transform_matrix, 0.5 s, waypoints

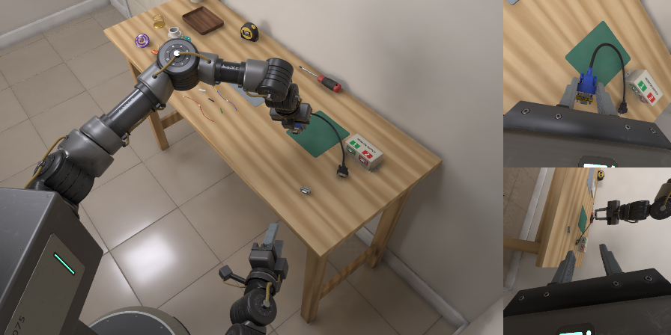R 549 245 164, 12 96 -26, -22 28 93, 46. L 573 660 114, 19 37 -91, 97 -19 13, 33. Camera 606 -215 1049, -13 59 -79, 99 13 -6
right matrix: -0.967 -0.222 0.125 0.549 0.058 0.285 0.957 0.245 -0.248 0.933 -0.263 0.164; gripper: 0.046
left matrix: 0.129 0.973 0.194 0.573 0.908 -0.195 0.372 0.660 0.399 0.128 -0.908 0.114; gripper: 0.033

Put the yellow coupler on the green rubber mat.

right matrix: -0.967 -0.222 0.123 0.549 0.057 0.284 0.957 0.246 -0.247 0.933 -0.262 0.164
left matrix: 0.396 0.885 0.244 0.610 0.770 -0.464 0.438 0.742 0.501 0.015 -0.865 0.068; gripper: 0.000
